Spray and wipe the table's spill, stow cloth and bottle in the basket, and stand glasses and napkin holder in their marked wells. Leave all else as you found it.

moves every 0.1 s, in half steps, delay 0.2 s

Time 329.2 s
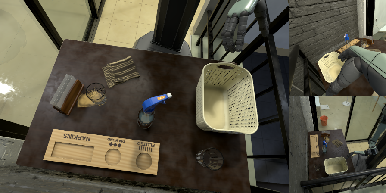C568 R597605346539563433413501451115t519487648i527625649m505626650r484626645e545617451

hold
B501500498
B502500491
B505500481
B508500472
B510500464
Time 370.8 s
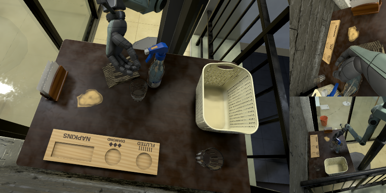C568 R497621326570516430446576464008t520544649i527582650m505562650r483563646e521639434

Rt500504500i500496500
Ri500496500
Ri501496500
Ri501496500
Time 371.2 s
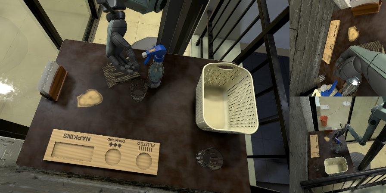C568 R497621326570516430446576464001t520550649i527577650m505562650r483563646e521639434

Ri500496500
Ri500496500
Ri500496500
Ri500496500
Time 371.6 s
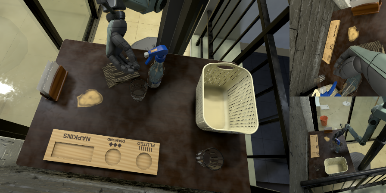C568 R497621326570516430446576464000t519550649i527572650m505562650r483563646e521639434

Ri500496500
Ri500495500
Ri500495500
Ri500495500
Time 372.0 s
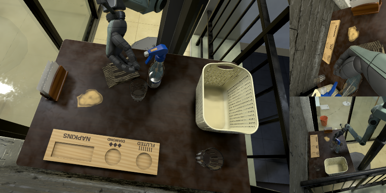C568 R497621326570516430446576464000t519550649i527568650m505562650r483563646e521639434

Rt500504499i500499500m500499500
Rt501506498i500498499m500499499
Rt500504499i500500499m500499500
hold
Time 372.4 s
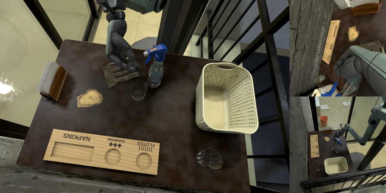C568 R497621326570516430446576464000t519550649i528565650m505562650r483563646e521639434

Rt500503499i499498499m500499500
hold
hold
hold
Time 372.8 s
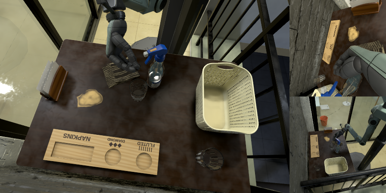C568 R497621326570516430446576464000t519551649i527566650m505562650r483563646e521639434

hold
hold
hold
hold
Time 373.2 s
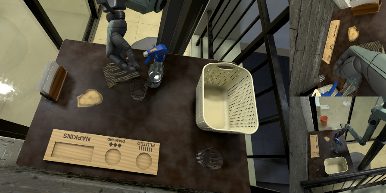C568 R497621326570516430446576464000t519551649i527565650m505561650r483563646e521639434

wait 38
R498500499
B500500501
R496500501 B499500502
R494500500 B498500504
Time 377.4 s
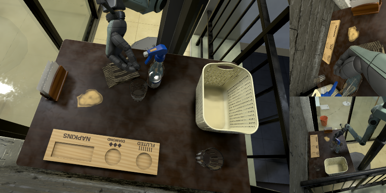C568 R497621326570516430446576464000t519551649i527565650m505561650r483563646e521639434

R494500500500502500500 B498500505
R492500500 B498500507
R487500500500502500500 B497500508
R484500499500502500500 B496500509
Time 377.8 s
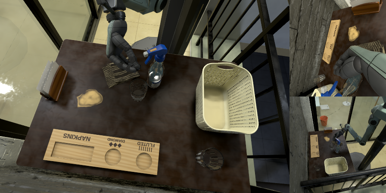C568 R497621326570516431446576464000t519551649i527565650m505561650r483563646e522639434

R483500501500504500500 B496500510
R480500502 B496500511
R475500500500504500500 B495500513
R473500500500504500500 B494500514
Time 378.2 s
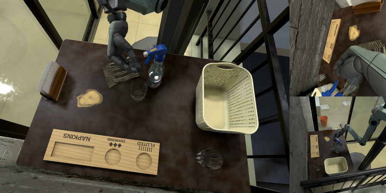C568 R498621325571516431447576463000t519551649i527565650m505561650r483563646e522639433

R472500502500506500500 B494500515
R468498502500506500500 B494500515
R464498501500506500500 B494500516
R461500503500506500500 B493500517
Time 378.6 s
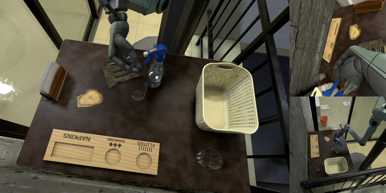C568 R499621325571516432447576463000t519551649i527565650m505561650r483563646e523639432

R461502503500506500500 B492500519
R461500503500508500500 B492500520
R460498502500508500500 B492500520
R455500503500508500500 B492500521
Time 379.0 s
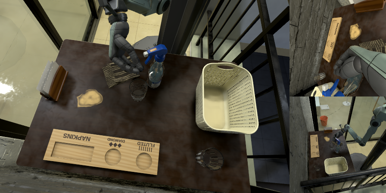C568 R500621325572516432448576462000t519551649i527565650m505561650r483563646e525639431

R453500504500508500500 B492500522
R453500504500508500500 B491500522
R451500503500510500500 B491500522
R448500505501510503500 B491500523
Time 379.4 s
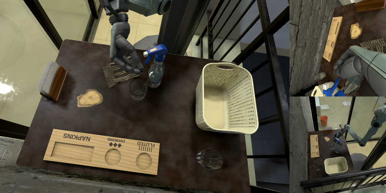C568 R501621324572516433448576462000t519551649i527565650m505561650r483563646e526639430

R448500505501510503500 B490500524
R447500502500510500500 B490500524
R446500504500510500500 B490500524
R446500504500510500500 B490500525
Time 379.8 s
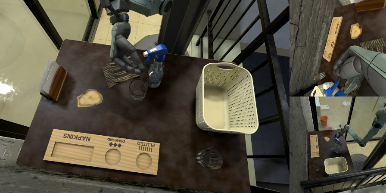C568 R501621324572516433448576462000t519551649i527565650m505561650r483563646e528638429

R446500504500510500500 B490500525
R444500504500510500500 B491500525
R444500505500510500500 B491500524
R444500505500510500500 B490500524
